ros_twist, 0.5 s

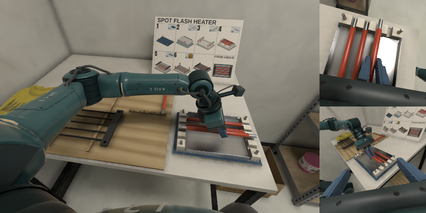R 436 -244 196, 29 91 -31, 95 -30 0, 110. L 489 -16 53, 14 -50 -85, -96 -29 1, 13. Base. Camera 104 36 470, 66 31 -68, 43 -90 0

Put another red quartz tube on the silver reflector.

right_twist: {linear: {x: 0.000, y: 0.000, z: 0.000}, angular: {x: 0.00, y: 0.00, z: 0.00}}
right_gripper: {position: 0.110}
left_twist: {linear: {x: 0.001, y: 0.000, z: -0.025}, angular: {x: 0.00, y: 0.00, z: 0.00}}
left_gripper: {position: 0.009}
cmd_vel: {linear: {x: 0.000, y: 0.000}, angular: {z: 0.000}}
